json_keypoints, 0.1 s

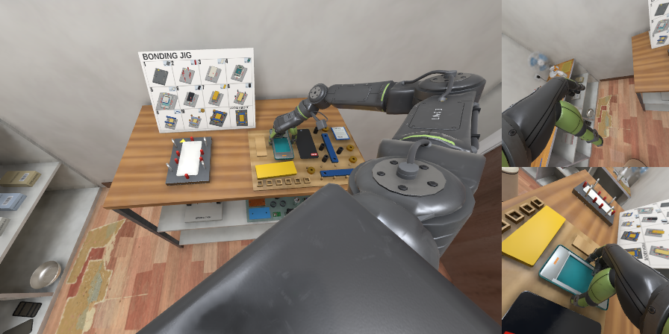R 402 -436 23, 0 1 -100, 53 84 1, 51, tips 15 1 124, 15 90 125, 6 43 74, -10 40 65, -21 39 59. L 402 368 478, 0 0 -100, -100 0 0, 96, tips 15 12 123, 21 -106 124, 4 -106 125, -13 -107 122, -28 -104 102. Base. Head -37 56. Camera 78 -43 582, 45 -33 -83, -60 -80 0
{"right": {"points": [401.9, -436.9, 143.4, 382.9, -465.7, 23.1, 420.7, -406.0, 23.7], "thumb": [14.9, 0.9, 124.4], "index": [15.0, 89.7, 125.4], "middle": [6.2, 43.5, 73.8], "ring": [-9.8, 40.3, 65.4], "little": [-21.2, 38.9, 59.0]}, "left": {"points": [402.2, 368.1, 598.4, 343.9, 368.1, 478.5, 459.9, 368.2, 478.2], "thumb": [15.1, 12.0, 123.1], "index": [21.1, -105.7, 124.2], "middle": [4.0, -106.2, 125.3], "ring": [-12.5, -106.9, 121.5], "little": [-28.1, -104.4, 102.2]}, "base": [0.0, 0.0, 0.000], "head": [-0.638, 0.981]}

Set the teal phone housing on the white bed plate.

{"right": {"points": [401.8, -437.2, 152.6, 387.0, -459.3, 32.4, 416.4, -412.8, 32.8], "thumb": [14.9, 9.9, 125.0], "index": [15.0, 81.7, 126.5], "middle": [6.2, 43.5, 71.2], "ring": [-9.8, 40.3, 62.8], "little": [-20.6, 38.9, 56.4]}, "left": {"points": [402.1, 368.2, 598.4, 343.9, 368.1, 478.5, 459.9, 368.1, 478.3]}, "base": [-0.3, 0.0, 0.000]}
